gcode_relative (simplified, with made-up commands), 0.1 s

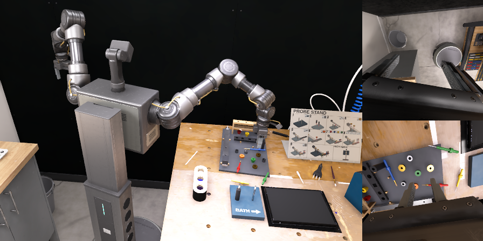R 383 -659 160, -1 0 -100, -97 -25 1, 38. L 309 576 344, 0 0 -100, 0 -100 0, 110. Base. Camera -1000 -755 1083, 79 32 -51, 39 -92 2

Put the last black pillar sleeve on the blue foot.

T1 G91 G1 X23.2 Y-2.0 Z0.0 A0.0 B0.1 C-0.2 S38.1
